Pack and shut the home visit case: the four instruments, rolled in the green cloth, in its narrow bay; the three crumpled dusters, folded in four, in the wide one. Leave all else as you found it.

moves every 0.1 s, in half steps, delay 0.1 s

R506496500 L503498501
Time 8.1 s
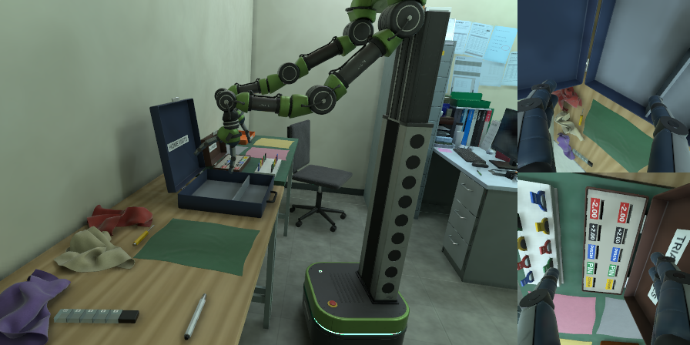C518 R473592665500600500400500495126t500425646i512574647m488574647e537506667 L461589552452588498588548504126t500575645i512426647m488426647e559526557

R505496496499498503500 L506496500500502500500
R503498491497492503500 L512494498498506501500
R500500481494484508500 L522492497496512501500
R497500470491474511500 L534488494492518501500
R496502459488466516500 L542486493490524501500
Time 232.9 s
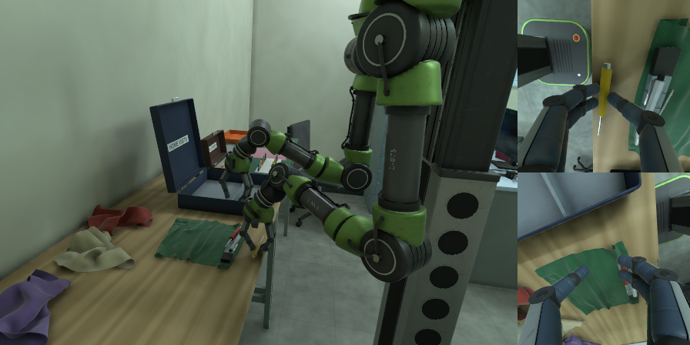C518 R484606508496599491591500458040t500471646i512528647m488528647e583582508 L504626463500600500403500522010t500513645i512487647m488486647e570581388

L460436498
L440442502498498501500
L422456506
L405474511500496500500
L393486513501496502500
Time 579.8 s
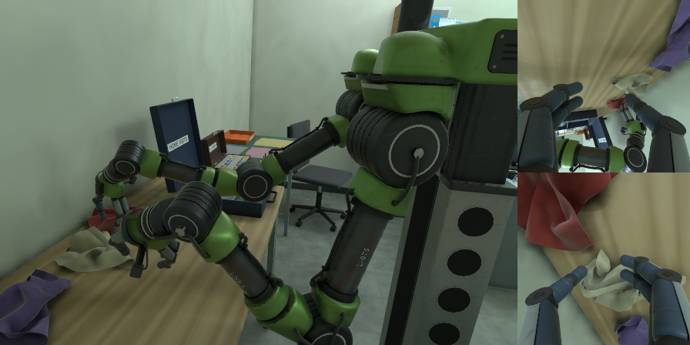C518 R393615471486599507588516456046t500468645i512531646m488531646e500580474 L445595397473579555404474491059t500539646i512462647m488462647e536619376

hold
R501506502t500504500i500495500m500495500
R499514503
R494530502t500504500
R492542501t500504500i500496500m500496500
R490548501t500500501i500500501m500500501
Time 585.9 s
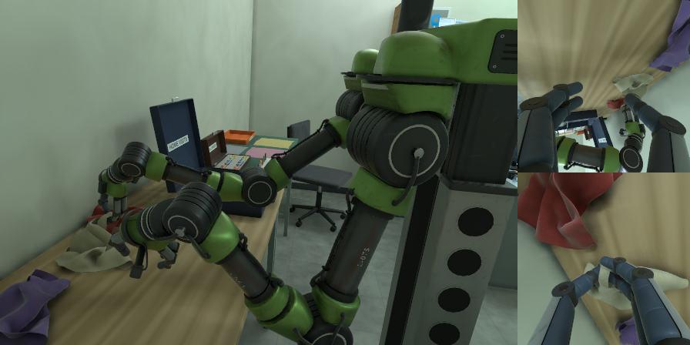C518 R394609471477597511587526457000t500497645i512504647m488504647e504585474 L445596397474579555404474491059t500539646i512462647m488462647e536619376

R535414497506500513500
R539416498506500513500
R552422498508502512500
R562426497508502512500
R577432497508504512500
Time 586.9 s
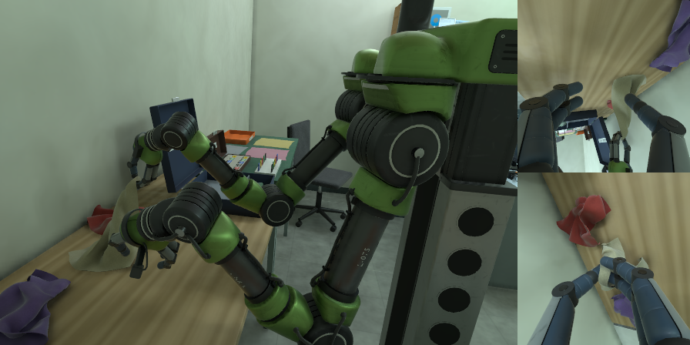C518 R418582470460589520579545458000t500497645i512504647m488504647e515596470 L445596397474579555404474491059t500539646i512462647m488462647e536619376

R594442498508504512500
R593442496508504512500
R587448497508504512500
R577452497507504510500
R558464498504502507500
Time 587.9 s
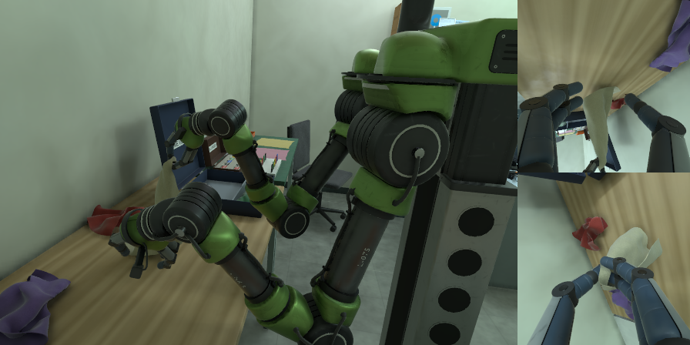C518 R442566468450582529571557460000t500497645i512504647m488505647e526603465 L445596397474579555404474491059t500539646i512462647m488462647e536619376

hold
hold
hold
R503496501 L503496501
R503488501e499490503 L503488501e500490500
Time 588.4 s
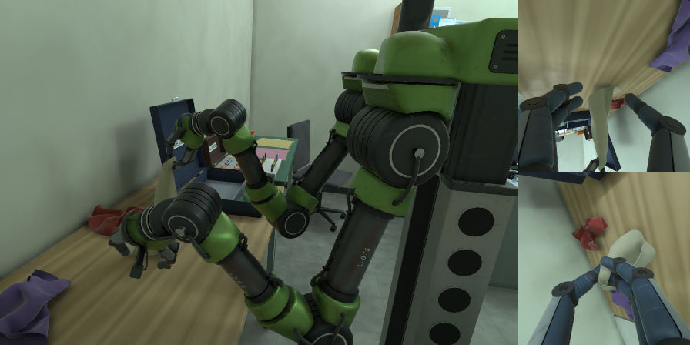C518 R442566468451582529571557460000t500497645i512504647m488505647e526603465 L445596397474579555404474491059t500539646i512462647m488462647e536619376

R503476501e501478502 L503476501e500476500
R503460501e501460502 L503458501e500460500
R503444501e498448501 L503444501e497448499
R503432503e493438498 L503430501e491442499
R503430501e491436499 L503430501e489440499
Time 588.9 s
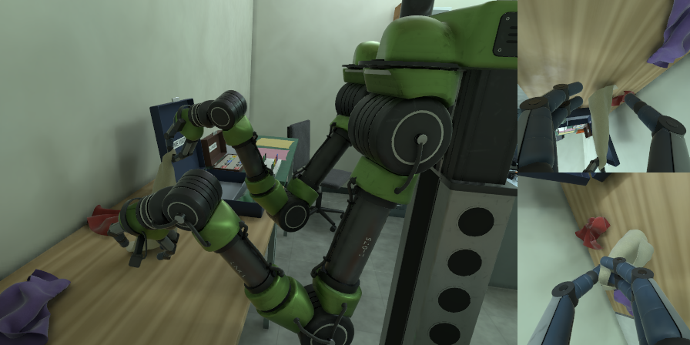C518 R442558468450582529571557460000t500497645i512504647m488505647e525595465 L445587397474579555404474491059t500539646i512462647m488462647e535611376

R503434501e494440500 L503434501e491442499
R503440501e496442501 L503440501e496444499
R503442501e498444501 L503442501e498444501
R503442503e499444503 L503442501e498444501
R503442503e501444502 L503442501e500444500
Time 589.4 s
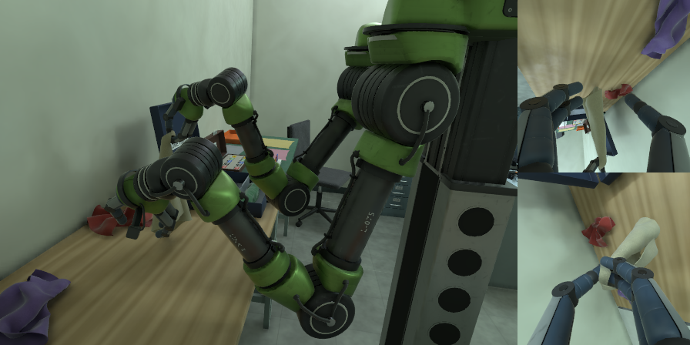C518 R442547468451582529571557460000t500497645i512504647m488505647e525585464 L445576397474579555404474491059t500539646i512462647m488462647e534602376

R503444503e501444502 L503444501e500444500
R503444501e501444502 L503444501e500444500
R503444501e501446502 L503444501e500444500
R503444501e501444502 L503444501e500444500
R503444501e501446502 L503444501e502444499
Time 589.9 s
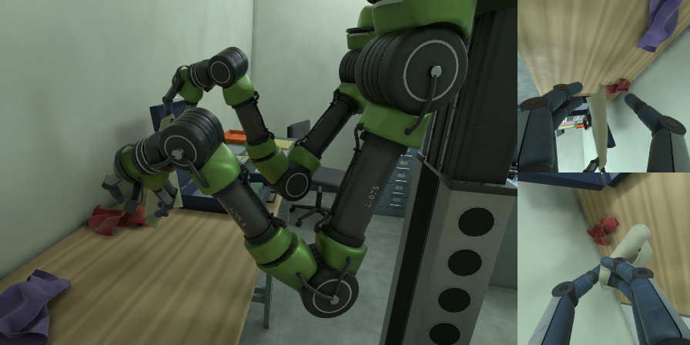C518 R442536468450582529571557460000t500497645i512504647m488505647e525574464 L445565396474579555404474491059t500539646i512462647m488462647e534590376

R503450501e506448505 L503450501e507446502
R503462501e508456506 L503460503e511452501
R504476501
hold
hold
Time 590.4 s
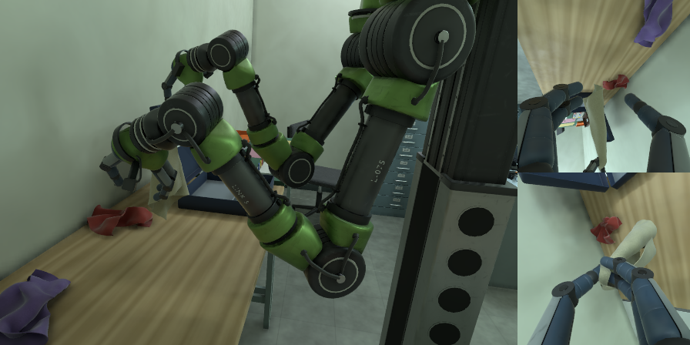C518 R442528468451582529571557460000t500497645i512504647m488505647e526564465 L445557397474579555404474491059t500539646i512462647m488462647e536580376

hold
hold
R503498503
R503498503
hold
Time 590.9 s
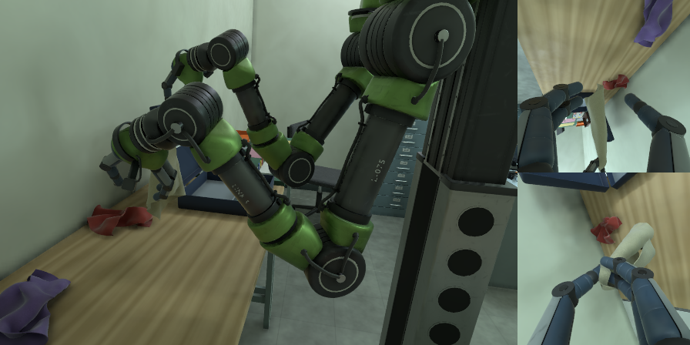C518 R442528468451582529571557460000t500497645i512504647m488505647e526564465 L445557397474579555404474491059t500539646i512462647m488462647e536580376

hold
hold
hold
hold
hold
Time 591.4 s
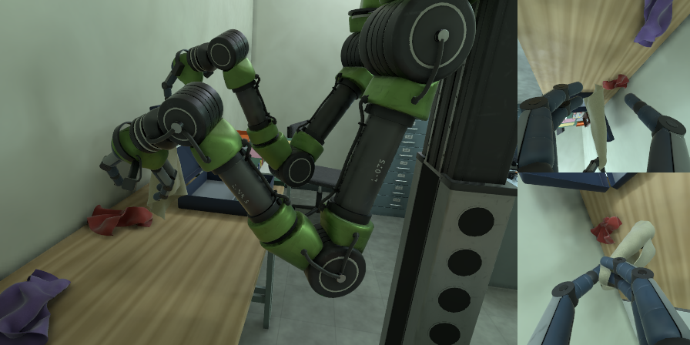C518 R442528468451582529571557460000t500497645i512504647m488505647e526564465 L445557397474579555404474491059t500539646i512462647m488462647e536580376

hold
hold
hold
hold
hold
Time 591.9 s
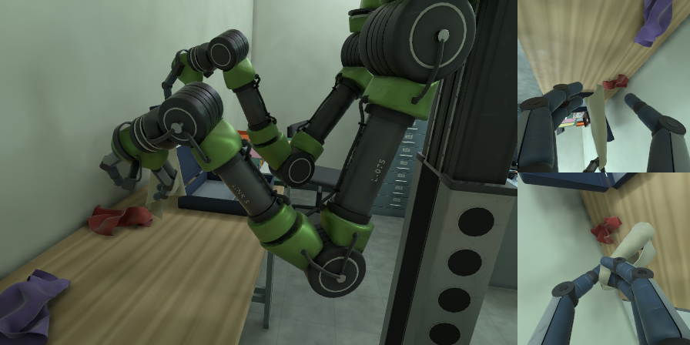C518 R442528468450582529571557460000t500497645i512504647m488505647e526564465 L445557397474579555404474491059t500539646i512462647m488462647e536580376

hold
hold
hold
hold
hold
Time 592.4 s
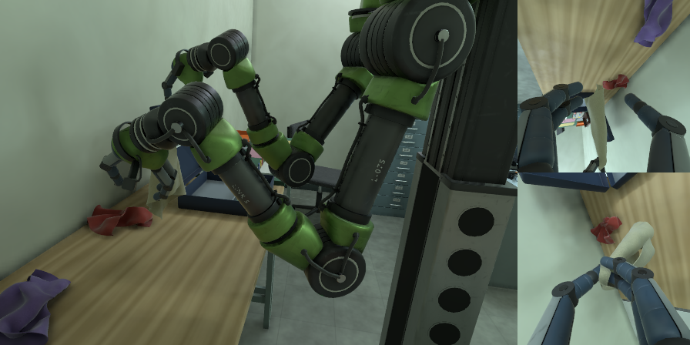C518 R442528468450582529571557460000t500497645i512504647m488505647e526564465 L445557397474579555404474491059t500539646i512462647m488462647e536580376

hold
hold
hold
hold
L503498501
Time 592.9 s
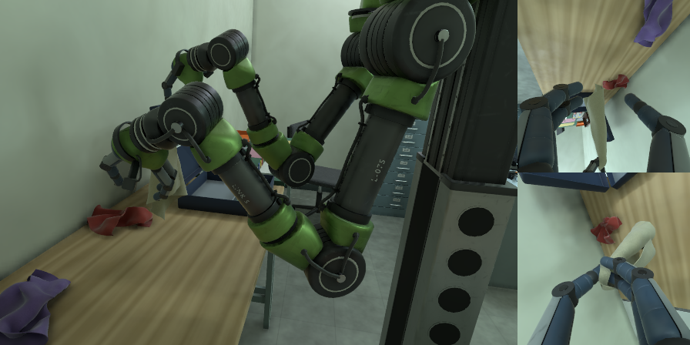C518 R442528468450582529571557460000t500497645i512504647m488505647e526564465 L445557397474579555404474491059t500539646i512462647m488462647e536580376

hold
hold
hold
hold
hold
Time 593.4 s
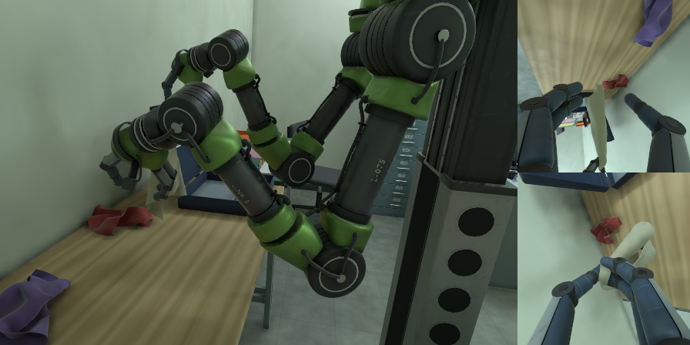C518 R442528468451582529571557460000t500497645i512504647m488505647e526564465 L445557397474579555404474491059t500539646i512462647m488462647e536580376

hold
hold
hold
L503498501
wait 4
R503500501e508496504 L503500501e509492501
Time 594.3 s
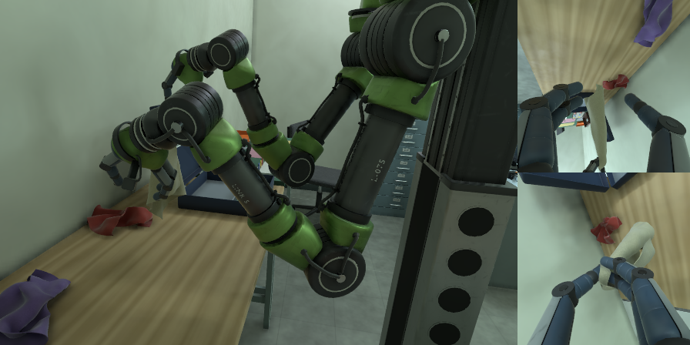C518 R442528468451582529571557460000t500497645i512504647m488505647e526564465 L445557397474579555404474491059t500539646i512462647m488462647e536580376

Re513492508 Le516484503
Re520486510 Le525476505
Re525484513 Le529470505
Re528480514 Le533466504
Re530476516 Le535460506
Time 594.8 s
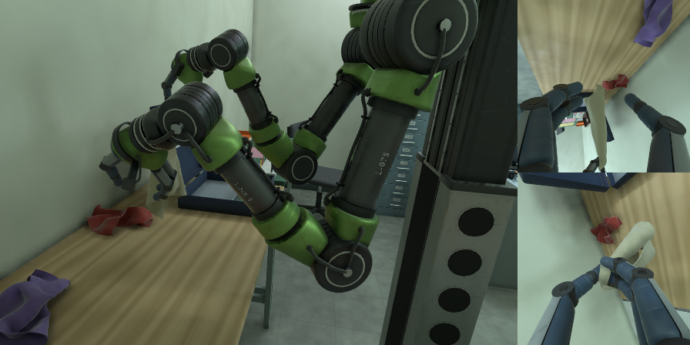C518 R442528468450582529571557460000t500497645i512504647m488505647e528562466 L445557397474579555404474491059t500539646i512462647m488462647e539577377

Re533472517 Le538456507
Re535470518 Le540452506
Re535468518 Le538448507
Re535466518 Le537448505
Re535464518 Le533448506
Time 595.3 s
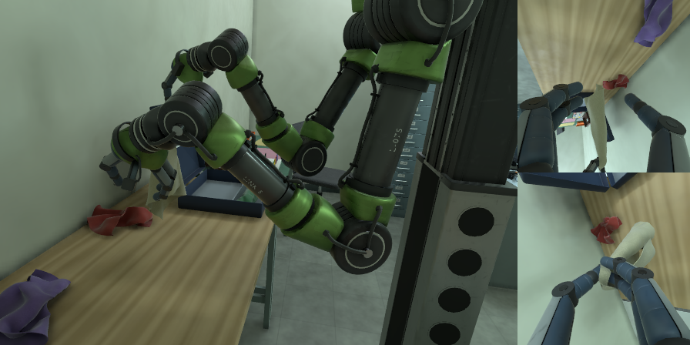C518 R442528468450582529571557460000t500497645i512504647m488505647e535556469 L445557397474579555404474491059t500539646i512462647m488462647e546568378

Re533464517 Le531448505
Re530466516 Le527452504
Re525470513 Le522458503
Re520474510 L503498501e518464503
R503496501e515478508 L503496501e513472502
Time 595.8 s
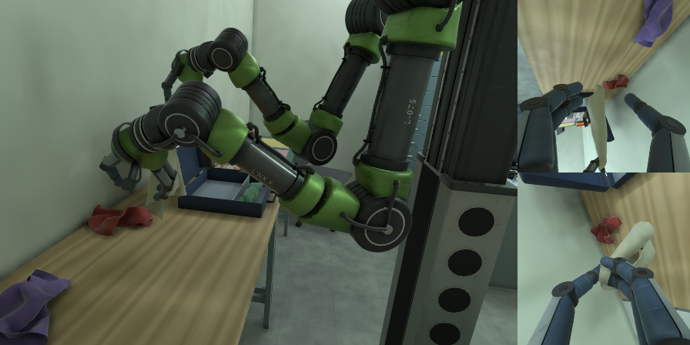C518 R442528468451582529571557460000t500497645i512504647m488504647e541549472 L445557397474579555404474491059t500539646i512462647m488462647e553558379

Re511484507 Le509478501
hold
hold
hold
R503498501498500501500 L503500503t500498500i500502500m500502500
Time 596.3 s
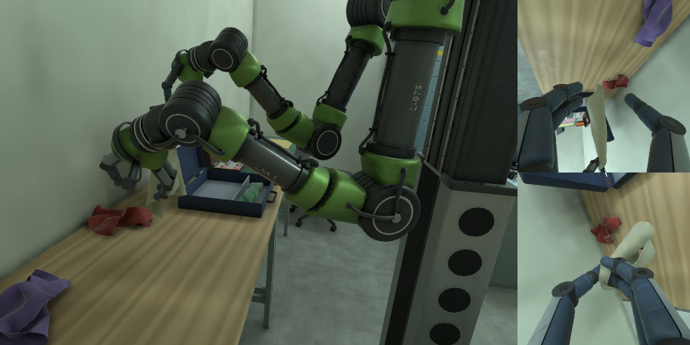C518 R442528468450582529571557460000t500497645i512504647m488504647e544546473 L445557397474579555404474491059t500539646i512462647m488462647e555554379

R502498499498502501500 L506500505502496499500t500495500i500505500m500505500
R503498495496504501500 L509504508506492500500
R502498493496506499500 L512506511508488499500t500495500i500505500m500505500
R501498489494508500500 L516510516512486498500t500495500i500505500m500506500
R500498487493510498500 L519512519512484498500t500495500i500505500
R500498485494510500500 L519514519514482498500t500497499i500502499m500503499
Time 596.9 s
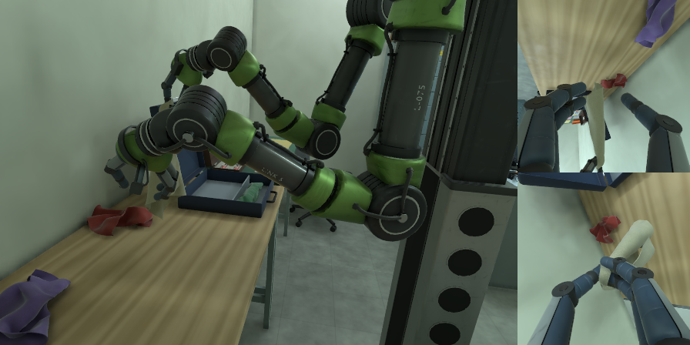C518 R442528467451583528570556456000t500497645i512504647m488504647e542545472 L447558398471577557404476483046t500532646i512469647m488469647e560554380

R500498485493510498500 L519516519514480498500t500491498i500507499m500507499
R498498486494510500500 L519516519514480498500t500497499i500502499m500503499
R498498488491512499500 L519516521515480500500t500493499i500505500m500505499
R500498487492512501500 L519516521515480500500t500503501i500499501m500498501
R500498487492512501500 L519516521515480501500
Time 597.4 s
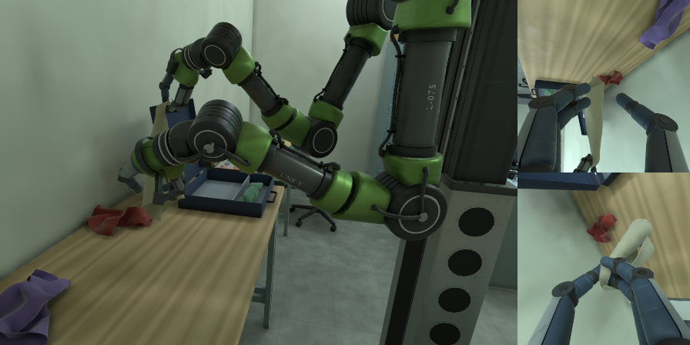C518 R441528464454585527567553448000t500497645i512504647m488504647e539544469 L450562402464571560407480468033t500525644i512474646m488475646e569553380

R500498485492510501500 L521514521515480501500m500497501
R500498485494510500500 L521514521515480501500
R500498485492510501500 L521514521515480501500i500499500
R500498485492512501500 L519514521515480501500
R498500488492512501500 L519516521515480501500
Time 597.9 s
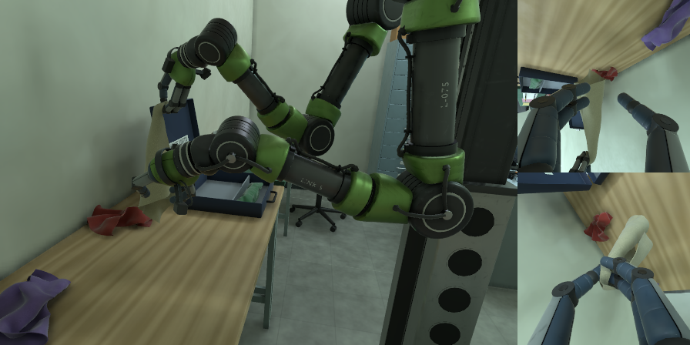C518 R441528461456586526563551441000t500498645i512504647m488504647e537542467 L453564406456565561412483455039t500529645i512473647m488472647e577551380

R498500488492512501500 L519516521514480504500
R498500488492512501500 L519516521514480504500
R500498487492512501500 L519516521514480504500
R500498485492510502500 L519516521514480504500
R500498487492510502500 L519518521514480504500
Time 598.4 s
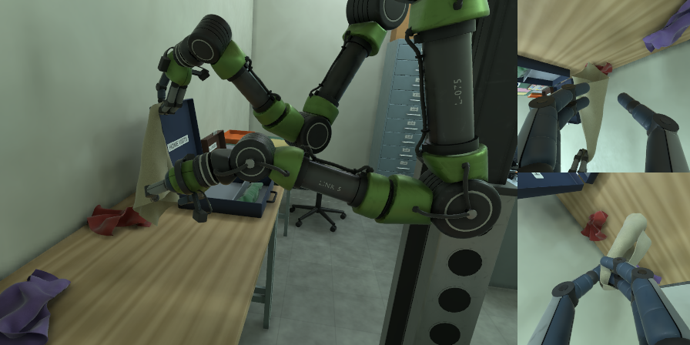C518 R440528458458587525558547433000t500498645i512504647m488504647e534540465 L456568410446558561420487442039t500529645i512472647m488472647e586549376

R500498485492510502500 L518518524514478504500
R500498487492512501500 L516516524512478505500
R500498485492512501500 L513516527513478507500
R500500487492512502500 L513516527511478507500
R500500487492512502500 L511518528511478507500
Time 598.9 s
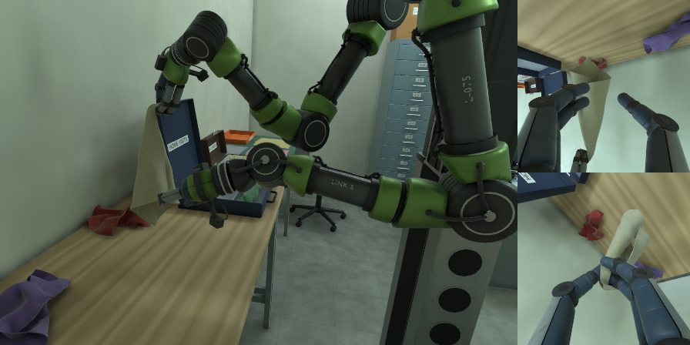C518 R439528455459588523551543426000t500498645i512504647m488504647e532538463 L459572415435551556431491428039t500529645i512472647m488472647e590547368

R498498488492512502500 L511514528511478507500
R498498488492512502500 L511514528511478507500
R498498488492512502500 L511514528511478507500
R500500487492512502500 L511516528509478508500
R500500485492512502500 L509514529509478508500
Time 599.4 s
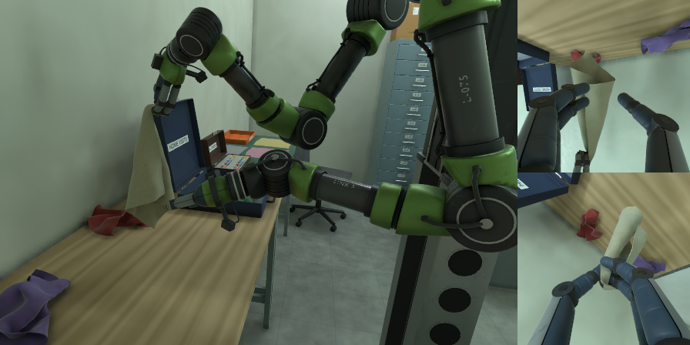C518 R439528452459588522545541421000t500498645i512504647m488504647e530537461 L461575419425544550442493419039t500529645i512472647m488472647e587547362

R500498485493512504500 L512516530509478508500
R500498485493512504500 L512516530509478508500
R500498487493512504500 L512516530509478508500
R500498487493512504500 L512516530507478508500
R500500487493512504500 L510516531507478508500
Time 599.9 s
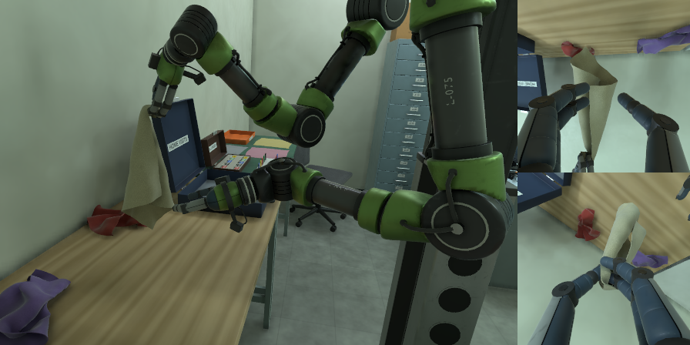C518 R438528449459589521536537415000t500498645i512504647m488504647e528534459 L462579425415537538457496410039t500529645i512472647m488472647e577549359

R500500487493512504500 L510516531507478508500
R500498487493512504500 L509518529507478508500
R500498487493512504500 L511516528507478508500
R500498487493512504500 L510516526507480508500
R501500489493510504500 L510514524505482509500
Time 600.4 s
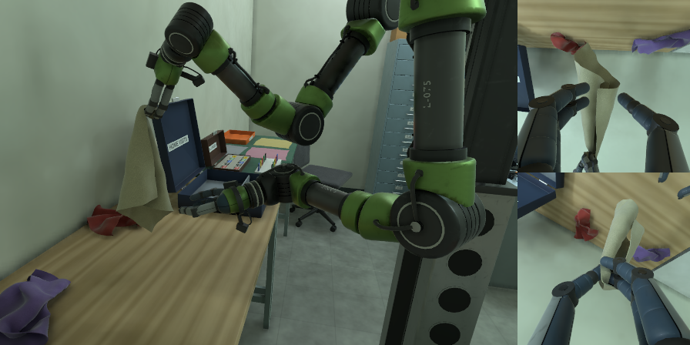C518 R437528446458588521529535411000t500498645i512504647m488504647e527533457 L464582430409530528471498404039t500529645i512472647m488472647e569551362

R502498493 L508510518504486505500
R503498495496506501500 L507506515501490504500
L505502509
L504500505501498502500
hold
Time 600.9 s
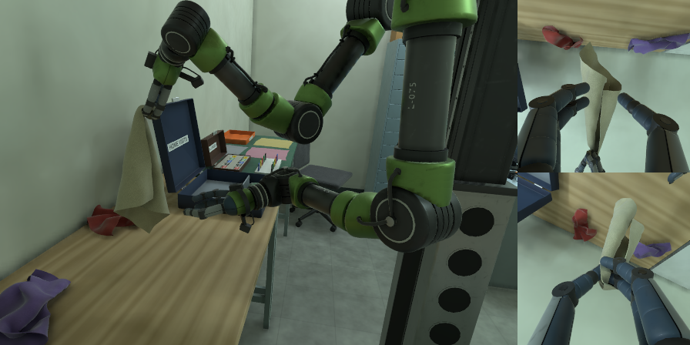C518 R437528444458588520523532408000t500498645i512504647m488504647e526532456 L465584433405526519480500402039t500529645i512472647m488472647e564553367

hold
hold
hold
hold
hold
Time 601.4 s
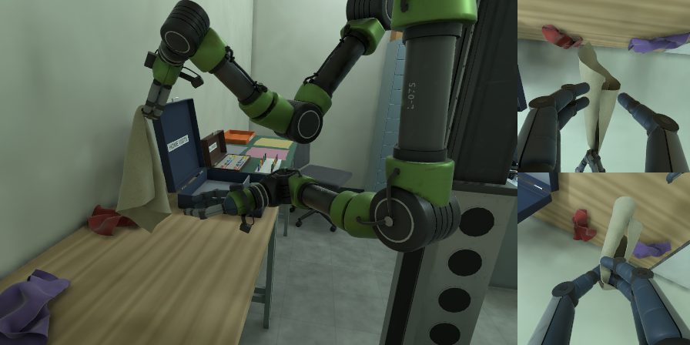C518 R437528444458588520523532408000t500498645i512504647m488504647e526532456 L465584433405525519480500402039t500529645i512472647m488472647e564553367

hold
hold
hold
hold
hold
hold
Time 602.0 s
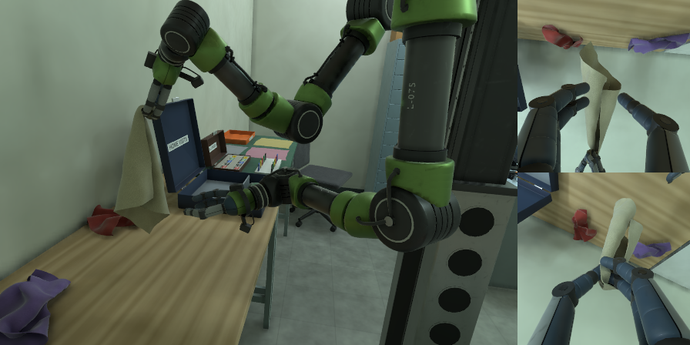C518 R437528444458588520523532408000t500498645i512504647m488504647e526532456 L465584433405525519480500402039t500529645i512472647m488472647e564553367

L492496496501496502500t500496500i500504500m500504500
L482492489502490506500t500496499i500503499m500504499
L467486481501484510500t500497500i500503500m500504500
L454480475502478512500t500496499i500504499m500504499
L447478471500474515500t500491497i500508498m500507498
L445478471500474515500t500498500i500502500m500502500
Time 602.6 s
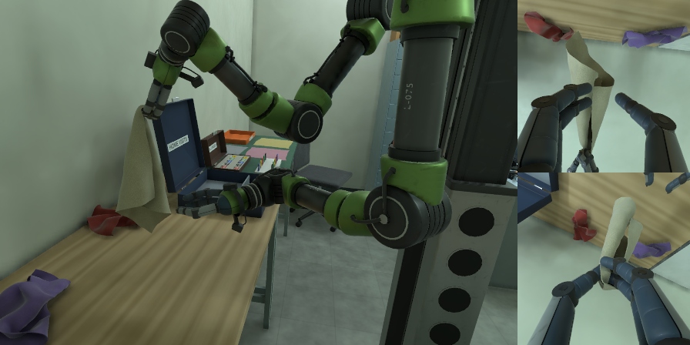C518 R437528444458588520523532408000t500498645i512504647m488504647e526532456 L459582430403520511489500401030t500524645i512476646m488477646e563553370

L449482478500476515500t500502501i500499501m500498501
L455486489500480513500t500505502
R503498501 L458490499499482511500
L460492506499484511500
L461494510499486509500i500499500
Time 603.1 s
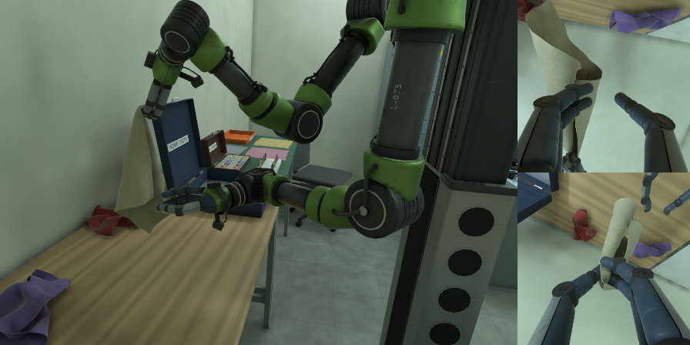C518 R437528444458588520523532408000t500498645i512504647m488504647e526532456 L448579426401512496504500400030t500524645i512477647m488476647e557554380

L466494513501488508500
L474496517500490506500
L486496521499492504500
L494498527501494502500
L499498530500496500500
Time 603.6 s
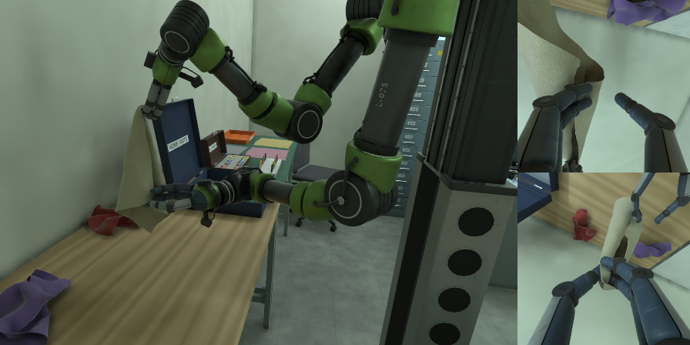C518 R437528444458588520523532408000t500498645i512504647m488504647e526532456 L442578429401506488512500401031t500525645i512476647m488476647e550553388

L501498529500496500500
L501498529
L502498527500498500500
L500500521500498500500
L502498514
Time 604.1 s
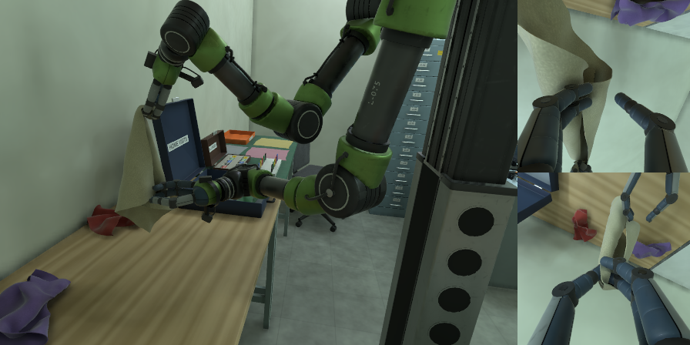C518 R437528444458588520523532408000t500498645i512504647m488504647e526532456 L442578435401506486514500401031t500525645i512476647m488476647e546552394

hold
hold
hold
hold
hold
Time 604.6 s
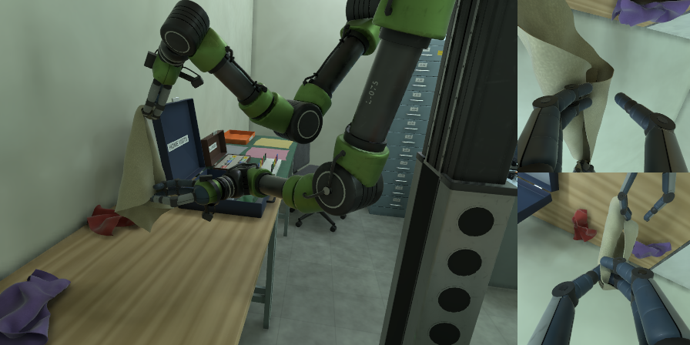C518 R437528444458588520523532408000t500498645i512504647m488504647e526532456 L442578436401506485515500401031t500525645i512476647m488476647e545552395

hold
hold
hold
R503494501 L502500499499500504500
R503488501 L501500497499500509500
R503480501 L503502497497500516500
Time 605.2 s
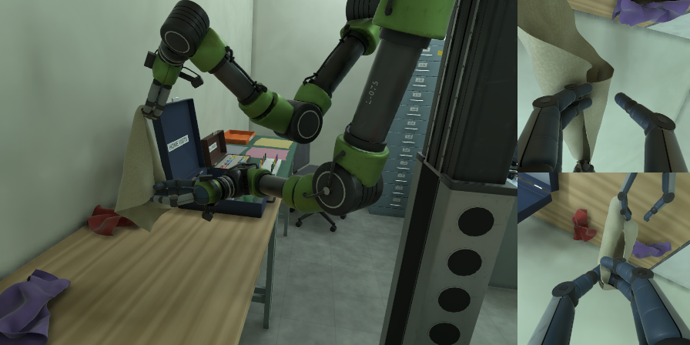C518 R437528444458588520523532408000t500498645i512504647m488504647e526532456 L442578436401506486515500401031t500525645i512476647m488476647e545552395

R503474501 L503502495497500522500
R504470501 L503502495497500524500
R502468499 L503502495496500527500
R502468499 L505502494496500527500
R502470499 L504504492496500527500
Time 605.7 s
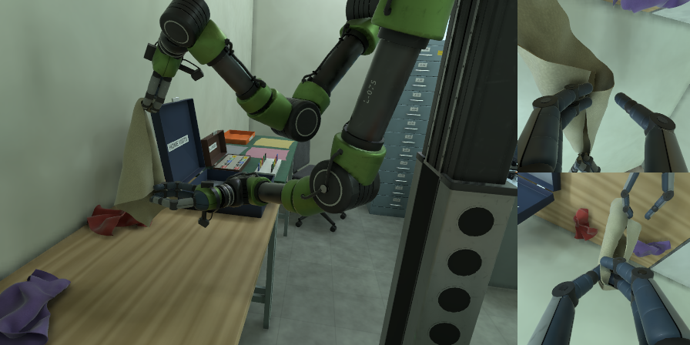C518 R437524445458588520523532408000t500498645i512504647m488504647e524530455 L442578435401492485515500401031t500525645i512476647m488476647e544551397

R504474501 L500502494497500524500
R504476501 L494502494497500522500
L486500496497500516500
R503490501 L480500496499500511500
L475500495501500508500
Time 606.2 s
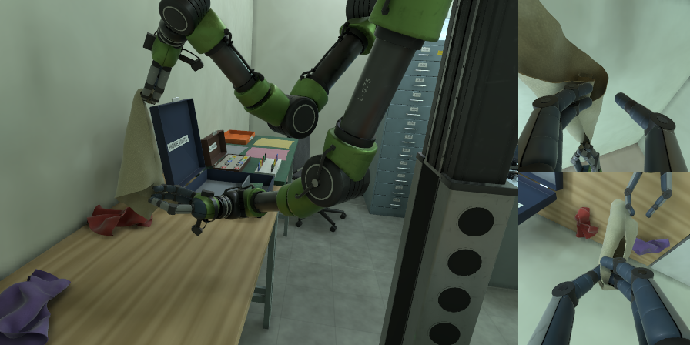C518 R437519444458588520523532408000t500498645i512504647m488504647e522528453 L441579434404475486515500401031t500525645i512476647m488476647e539549401

R503498501501500502500 L473500494500500506500
L471500495498500507500
L473500496
L476500497499500504500
L482500497499500504500
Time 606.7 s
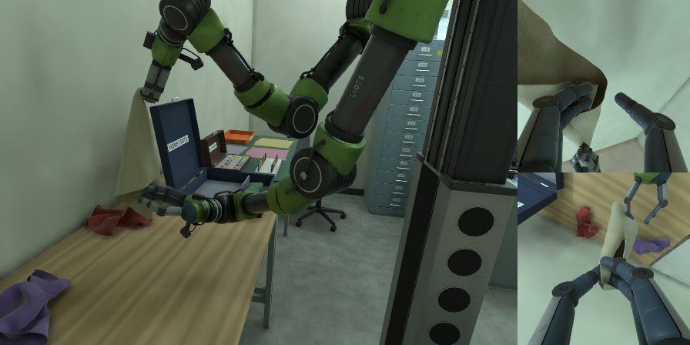C518 R437518444457588520523532408000t500498645i512504647m488504647e523528453 L435579433405470486515500401031t500525645i512476647m488476647e534547405

hold
hold
hold
hold
hold
